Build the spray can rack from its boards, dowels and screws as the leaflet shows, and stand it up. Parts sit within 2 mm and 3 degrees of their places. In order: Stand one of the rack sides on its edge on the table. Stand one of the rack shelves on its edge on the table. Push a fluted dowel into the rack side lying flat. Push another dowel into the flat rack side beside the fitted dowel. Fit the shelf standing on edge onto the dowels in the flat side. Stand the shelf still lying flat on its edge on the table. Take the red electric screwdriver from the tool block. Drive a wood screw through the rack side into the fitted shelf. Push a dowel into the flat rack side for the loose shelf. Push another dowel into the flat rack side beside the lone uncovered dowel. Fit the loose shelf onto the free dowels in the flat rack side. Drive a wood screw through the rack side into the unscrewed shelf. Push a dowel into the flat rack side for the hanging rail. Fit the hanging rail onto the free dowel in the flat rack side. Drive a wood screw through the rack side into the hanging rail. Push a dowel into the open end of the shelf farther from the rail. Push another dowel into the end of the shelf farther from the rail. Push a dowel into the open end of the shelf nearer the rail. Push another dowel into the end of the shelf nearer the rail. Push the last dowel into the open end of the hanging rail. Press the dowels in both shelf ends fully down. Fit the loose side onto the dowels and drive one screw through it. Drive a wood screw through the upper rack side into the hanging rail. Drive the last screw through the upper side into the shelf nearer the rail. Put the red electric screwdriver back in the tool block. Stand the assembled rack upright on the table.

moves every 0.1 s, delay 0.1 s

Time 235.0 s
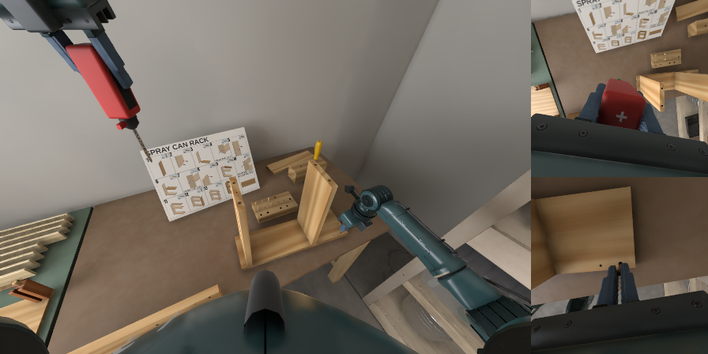C542 R568647340493598516590500543006e599596260 L431521332500597526600500500042e383497266 E500542

R500510501
R500506500
R500503500500500500510
R500502500500500500507
hold
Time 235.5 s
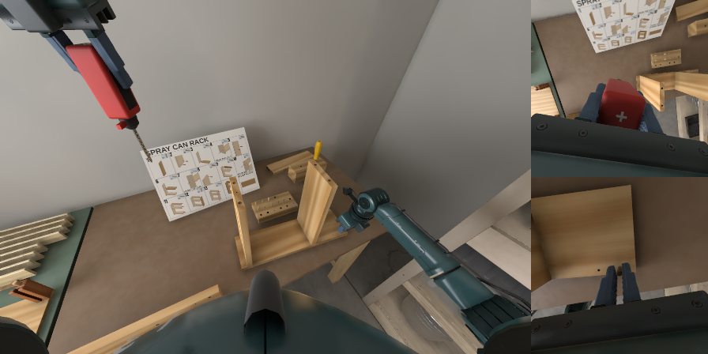C542 R568650341493598516590500543014e597597261 L431521332500597526600500500042e383497266 E500542

R500500499500500500500
R500499499
R500495500
R500491501
R501488500
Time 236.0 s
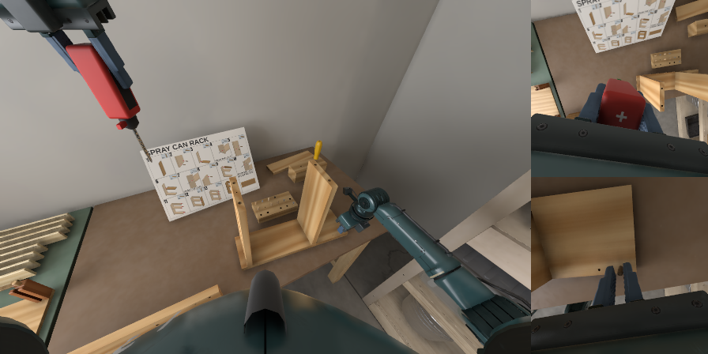C542 R568648341493598516590500543013e598596261 L431521332500597526600500500042e383497266 E500542

R501489499
R500493500
hold
hold
R500500500500500500487
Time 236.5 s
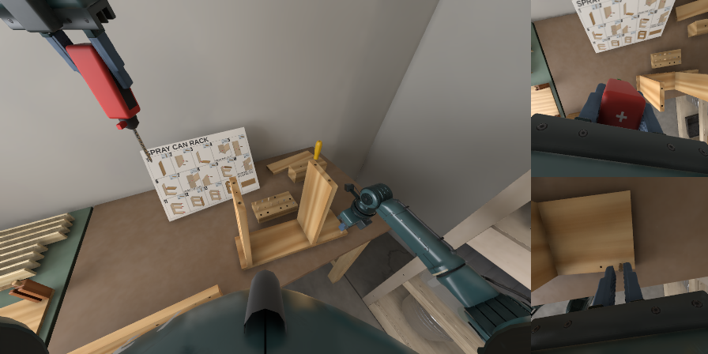C542 R568645341493598516590500543013e598596261 L431521332500597526600500500042e383497266 E500542

hold
hold
hold
R500501499
R500507499
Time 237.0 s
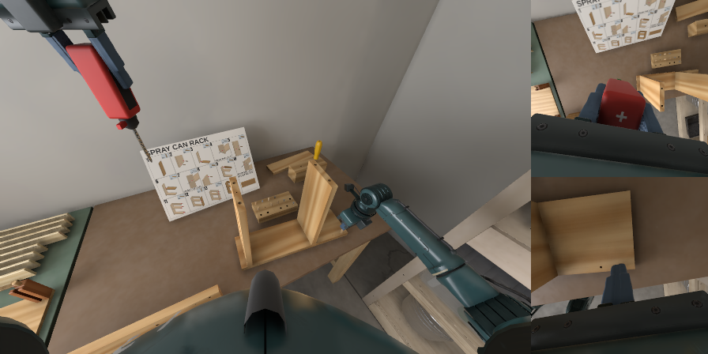C542 R568645341493598516590500543000e598596261 L431521332500597526600500500042e383497266 E500542

R500514500
R500517500
R500518500
R501517500
R500515500
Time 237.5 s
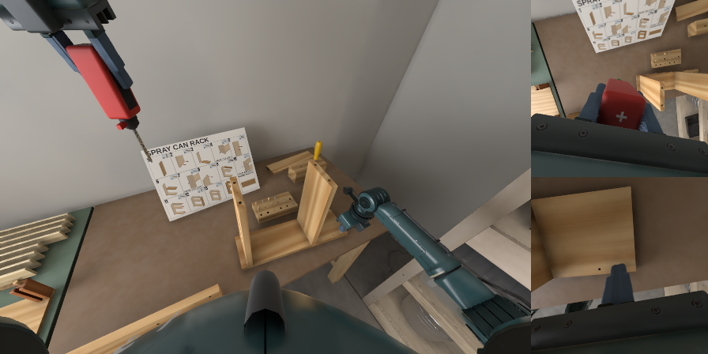C542 R568649341493598517590499543000e598597262 L431521332500597526600500500042e383497267 E500542

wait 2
R500507500
R500499499
R500491499
R500484500
R500487500
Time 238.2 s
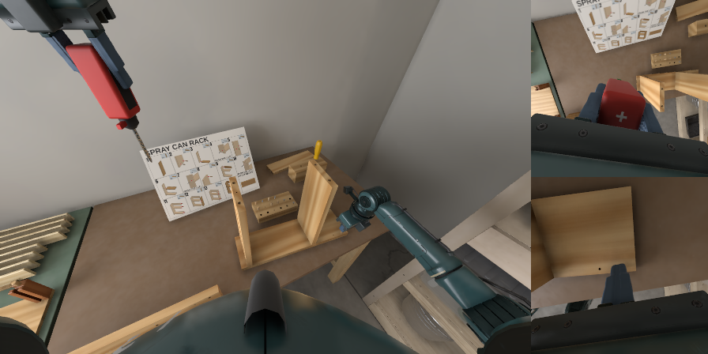C542 R568647340493598516590500543000e598596261 L431521332500597525600500500042e383497266 E500542

R500495500
hold
hold
hold
B501495500
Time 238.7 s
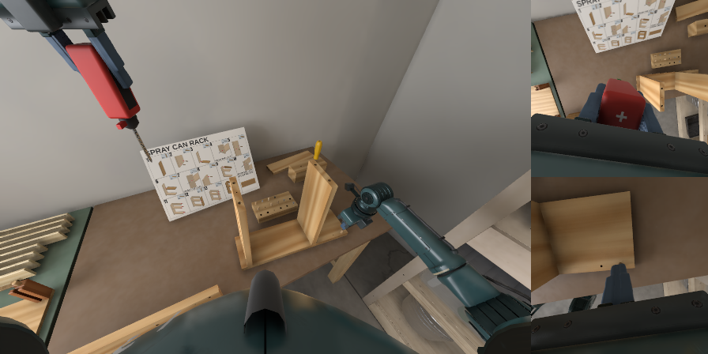C542 R568644341493598516590500543000e599596261 L431521332500597526600500500042e383497266 E500542

B502488501
B504479502
B505473503
B506470503
B506471502
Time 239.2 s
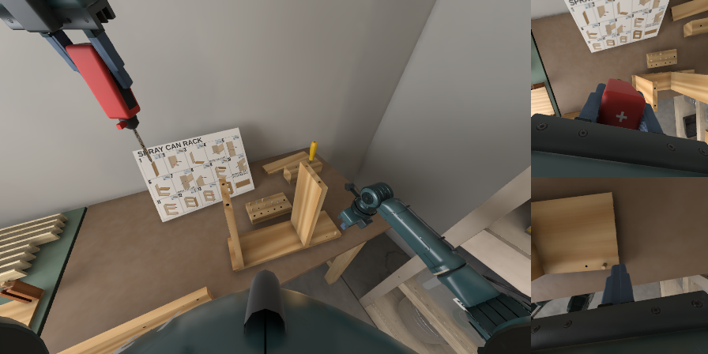C542 R568644341493598516590500543000e597596261 L431521332500597526600500500042e381497266 E500542

B505475502
B503481501
B501490501
hold
hold
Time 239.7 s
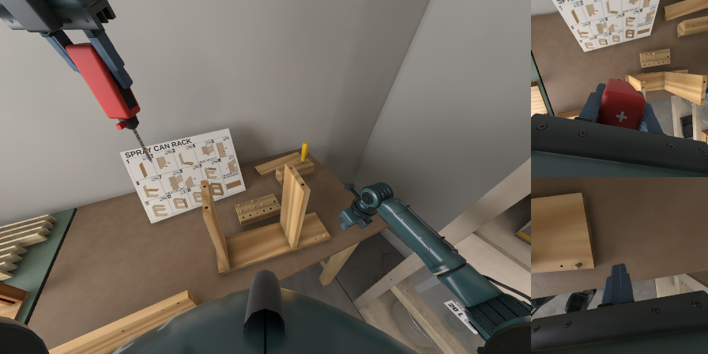C542 R568644341493598516590500543000e598596261 L431521332500597526600500500042e383497266 E500542

hold
hold
hold
hold
hold
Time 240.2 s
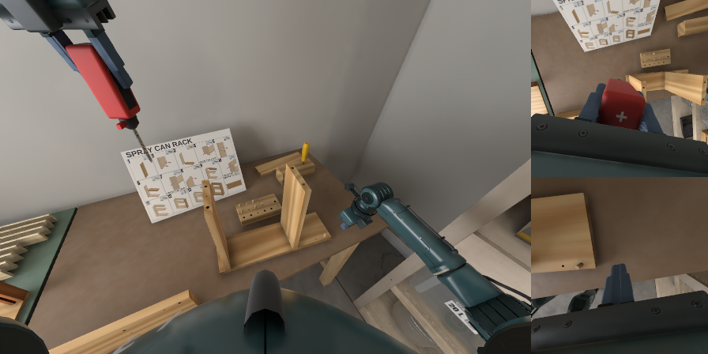C542 R568644341493598516590500543000e599596261 L431521332500597526600500500042e383497266 E500542

L507507504
L515516508
L524527514
L530534518
L533539520
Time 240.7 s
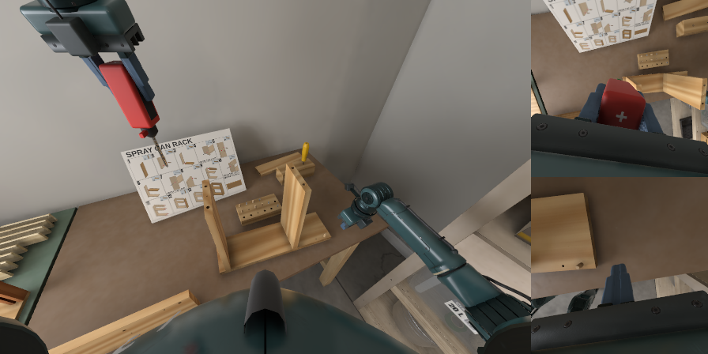C542 R568644341493598516590500543000e599596261 L438530336500597525600500501042e385497270 E500542

L534540521e520502525
L534539520e522502525
L534538520e524504526
L534539520e526507527
L534539521
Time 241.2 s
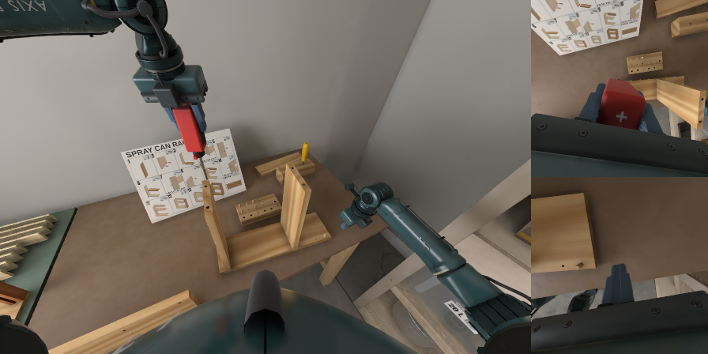C542 R568644341493598516590500543000e599596261 L455551346500597525600500500042e395499283 E500542

L534539521
L534538521501501500500
L534539521
L534539521
L534539521
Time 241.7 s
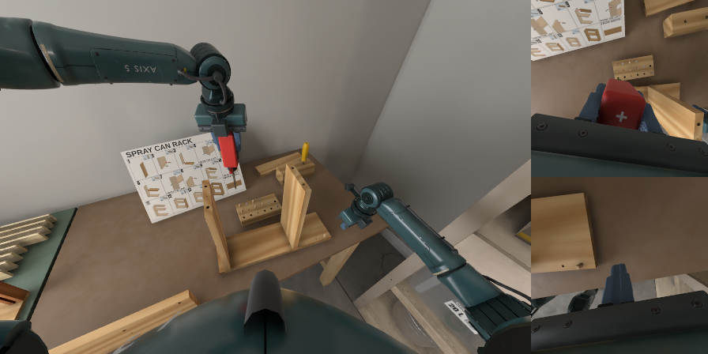C542 R568644341493598516590500543000e599596261 L473572357500597525600500500042e411506297 E500542

L534539521e539521519
L533538521
L533537520
L530534518
L526530516
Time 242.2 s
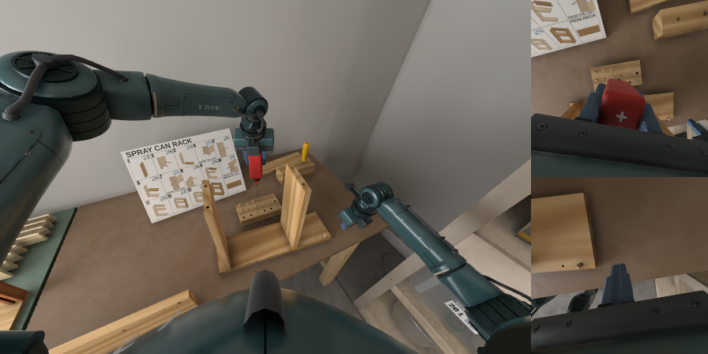C542 R568644341493598516590500543000e599596261 L490592367500597525600500500042e431519307 E500542

L521523514
L516518511
L511511508
L507507504
L503502502
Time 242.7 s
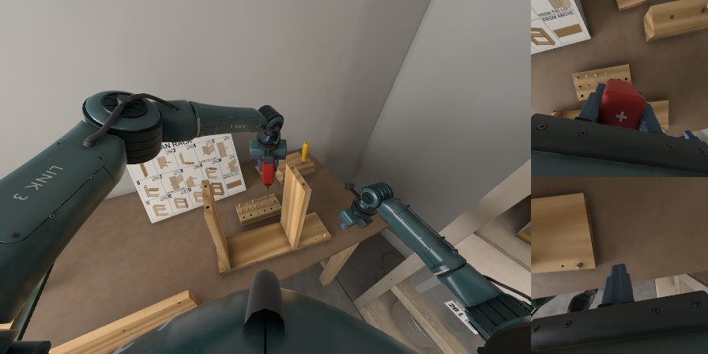C542 R568644341493598516590500543000e599596261 L499603373501597526600500500042e445531310 E500542

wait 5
L499498500
hold
hold
hold
L501503498
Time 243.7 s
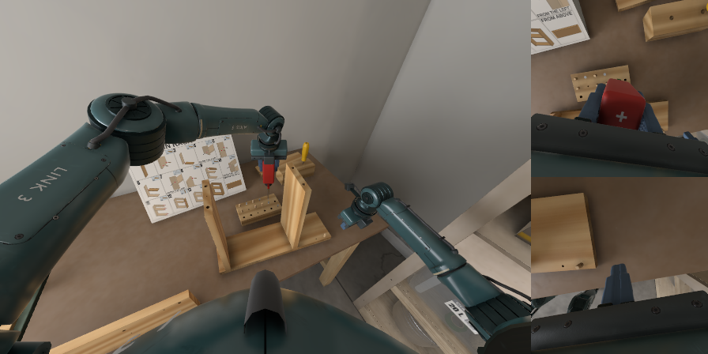C542 R568644341493598516590500543000e599596261 L499603373501597526600499500042e446531310 E500542

L501507497
L501509497
L501507499
L501507500
L500506500
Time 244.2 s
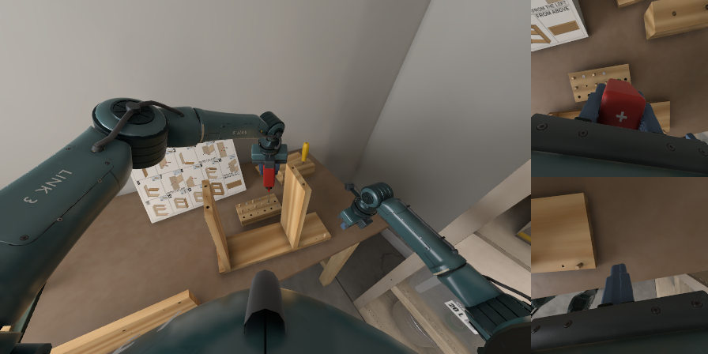C542 R568644341493598516590500543000e599596261 L500607373501597526600499500042e446533310 E500542

hold
hold
hold
L499502499
L499496500
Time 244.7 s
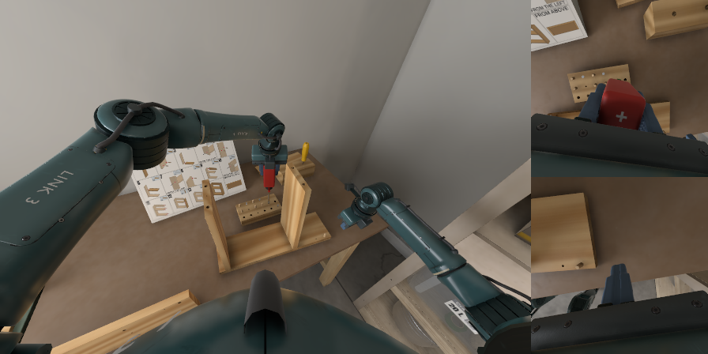C542 R568644341493598516590500543000e599596261 L500607373501597526600499500042e446533310 E500542

L499488500
L500480500
L500479500
L501482500
L500484500
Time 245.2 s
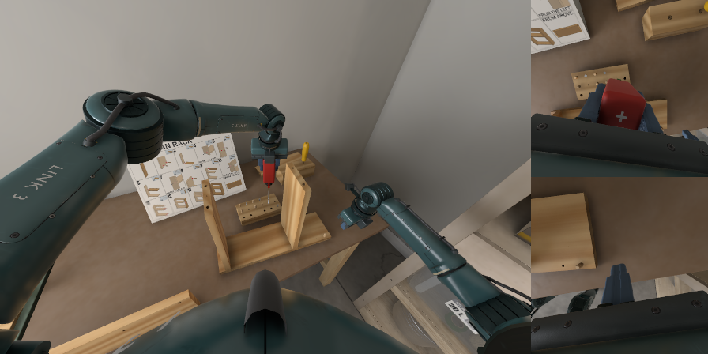C542 R568644341493598516590500543000e599596261 L500601373500597526600500500042e445530310 E500542

L500483500
L500482500
L500485500
L500490500
hold
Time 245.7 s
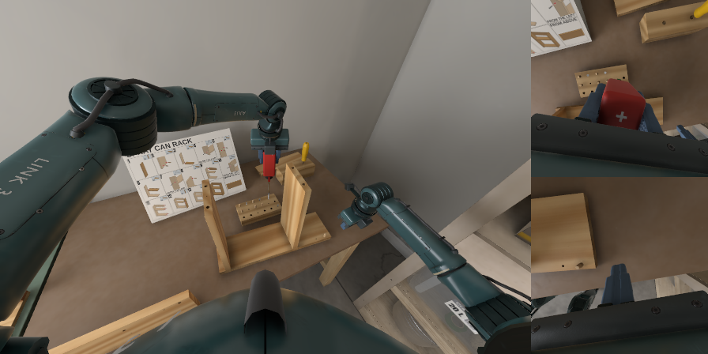C542 R568644341493598516590500543000e599596261 L500593373501597526600500500042e445526309 E500542

L500498500
hold
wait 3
R503493501500505500540 L496490496
R506486502499512501540 L492478493
R509476503499519502540 L486463489
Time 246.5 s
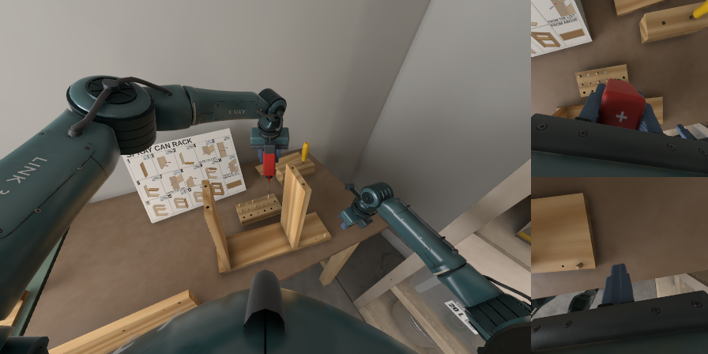C542 R569642341493598516592500538005e599595261 L499591372500597526600500500042e442523308 E500542

R511469504499524502540 L483455485e477468492
R513465506499528502540 L481449484e475465488
R514465505499529502540 L481448483
R514466505498528502540 L481449483
R514466505498528502540 L481449484
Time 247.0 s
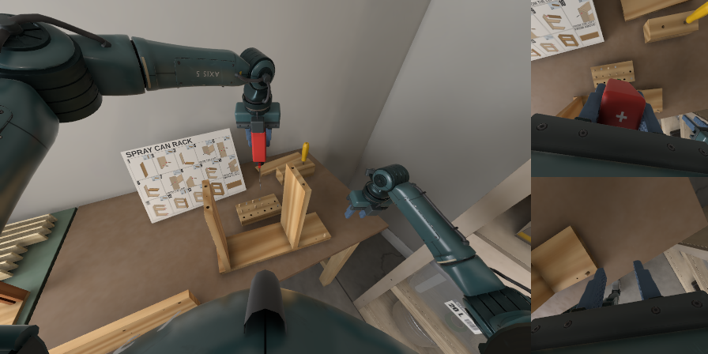C542 R575626343497599517600504493050e598593266 L490567364500597526600500500042e429507303 E500542

R513466505498528502540e503487514 L481449484
R513466504499528502535e511480514 L481449484
R514466504499528502500e514476514 L481449483
R514467504498528502500e513476514 L481449484
R514466505498528502500e512474514 L481449484
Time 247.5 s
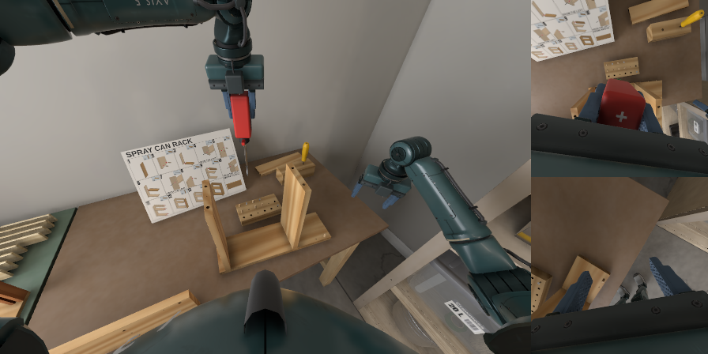C542 R582610345501599514586507450091e602586271 L481544357500597526600500500042e422498296 E500542

R514465505499528502500e512473513 L481450484
R513465504499528502500e511472512 L481452483
R513466504499528502500e509472512 L480455483
R514466504499528502500e510469510 L477464482
R514466505499528502500e511465508 L475476480
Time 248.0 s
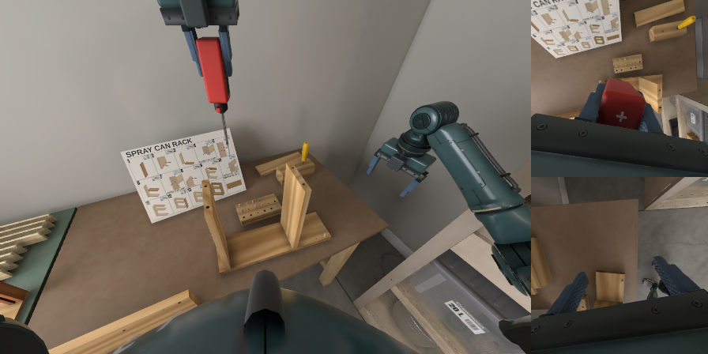C542 R589591348504599510547507412099e608569279 L470517347500597526600500499042e414488286 E500542

R513466505498528502500e511462507 L472490477
R513466504499529503500e510461506 L470501474
R513466504499529503500e507462506 L467514472
R513465504499528502500e504464505 L466522471
R513465504499528502500e502464505 L465528470
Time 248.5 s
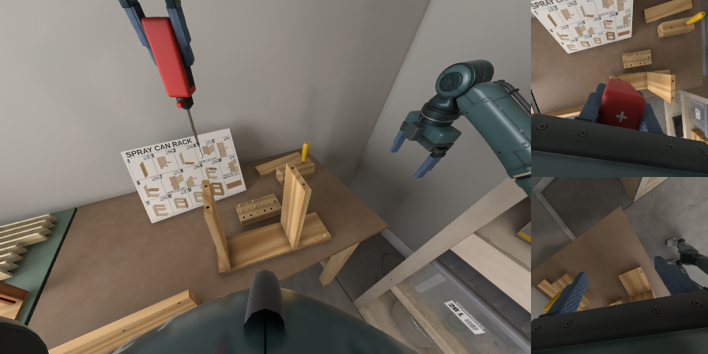C542 R596575350504600506502506400099e612553282 L456515336500596526600500499042e400489278 E500542

R513466504499528502500e501463504 L465528471
R513466505499528502500e499462503 L468525473e478513486
R512467505499527502500e496464504 L472522476e471521478
R511470504499524502500e494468503 L478518481500500499500e477520481
R510474503499521501500e493473504 L482514485
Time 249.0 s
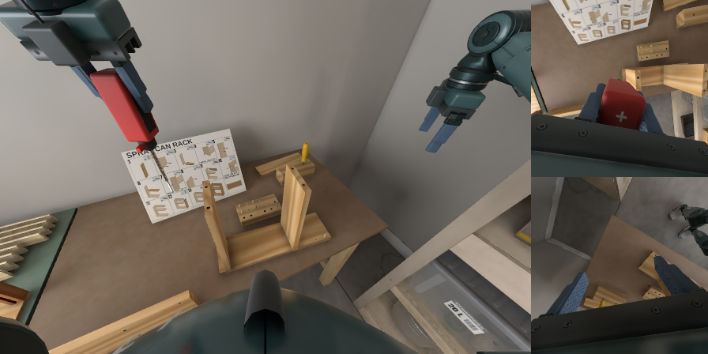C542 R602557353502600502454503411099e612535284 L439529322500597526600500500042e381500266 E500542

R508478503499517501500e493477503 L489508490
R507484502500514501500e495483502 L494505494
R505489502500509501500e496489500 L497502497
R503494501500505500500e497493502 L499499499
R501497501
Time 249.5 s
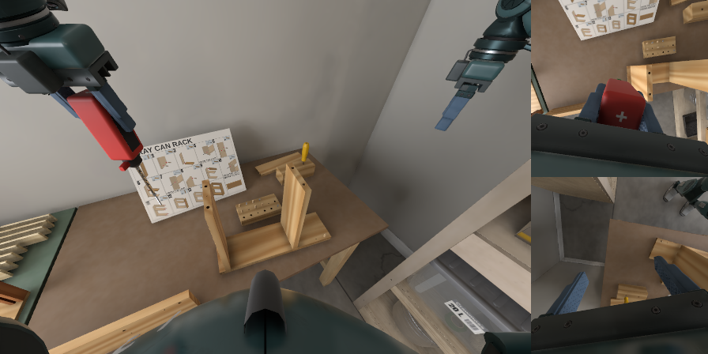C542 R606547354500600500430500428099e609524285 L433534317501597526600499500042e375505261 E500542

R500499500500501500500
hold
hold
hold
B499498504
B499495510
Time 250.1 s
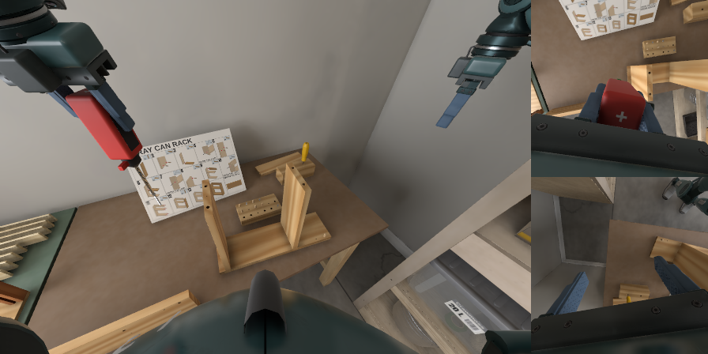C542 R606546354500600500428500430099e608523286 L433534317501597526600499500042e375505261 E500542

B498491518
B497488525
B495484533
L500499499 B495480540
B494477547
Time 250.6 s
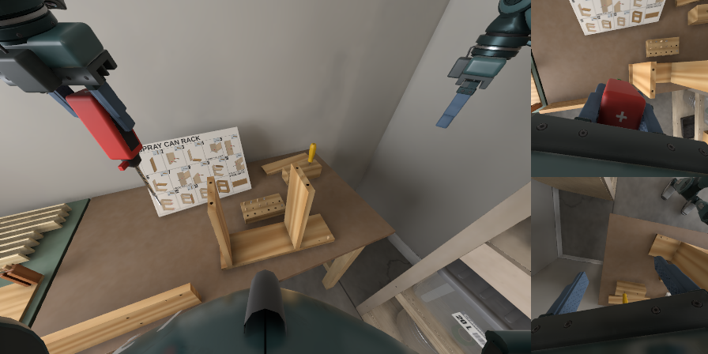C542 R606546354500600500429500430099e608523286 L433534317501597526600499500042e375505261 E500542

B494474553
B493471559
B493468564
B493466569
B493464573
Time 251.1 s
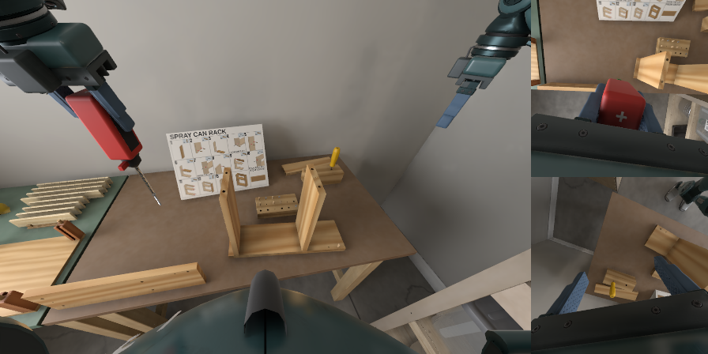C542 R606546354500600500429500430099e608523286 L433534317501597526600499500042e375505261 E500542

B492463577
B492461580
B491460582
B491459583
B491458584
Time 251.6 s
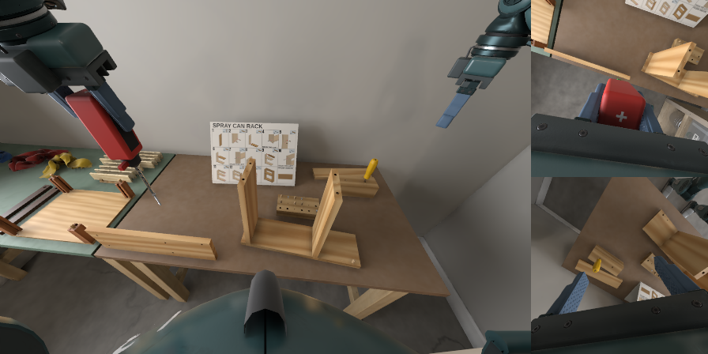C542 R606546354500600500429500430099e608523288 L433534317501597526600499500042e376505256 E500542

B492458584
B492459583
B492460581
B492461580
B492462577
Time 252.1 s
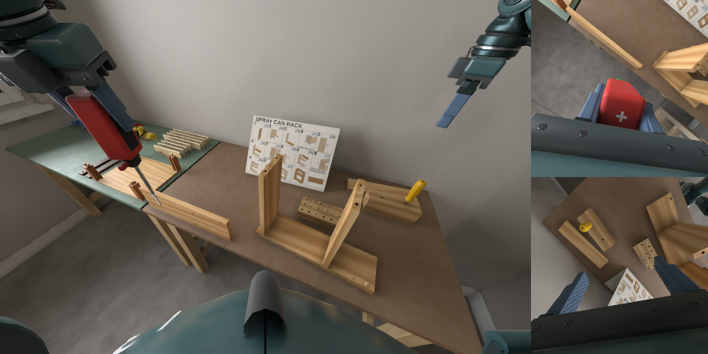C542 R606546354500600500429500430099e608523286 L433534317501597526600499500042e375505261 E500542

B492464573
B492466570
B493468566
B493471560
B494473554
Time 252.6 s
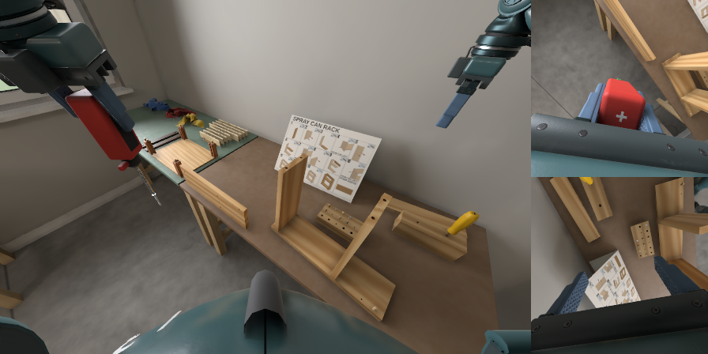C542 R606546354500600500429500430099e608523288 L433534317501596526600499500042e376505258 E500542

B494476548
B495479541
B496484534
B497487527
B497491520
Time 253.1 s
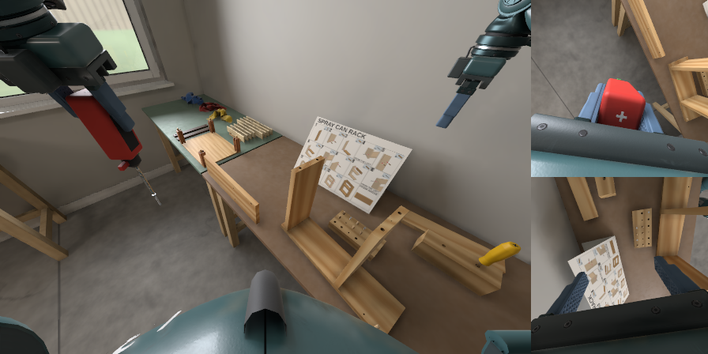C542 R606546354500600500429500430099e608523286 L433534317501596526600500500042e375505261 E500542

B498494512
hold
hold
hold
hold
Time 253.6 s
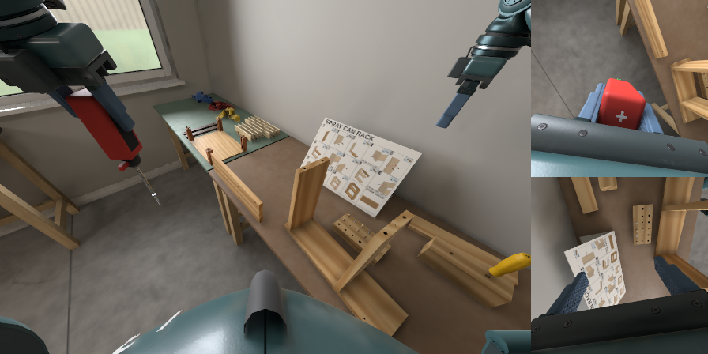C542 R606546354500600500429500430099e608523286 L433534317501597526600500500042e375505261 E500542

hold
hold
R500504500e500504500 L500503500e500504500
R500510500e500510500 L500509500e500510500
R500517500e500517500 L500516500e500517500
